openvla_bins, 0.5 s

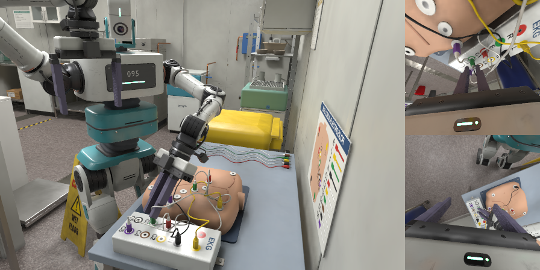R -287 -78 676, -3 94 34, 73 -21 65, 128. L -140 210 714, -44 89 -9, 68 27 -68, 19. Base. Camera 538, 3 -94 -34

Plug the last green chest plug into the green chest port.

128 128 128 128 128 128 255 128 128 128 128 128 129 12 128 128 128
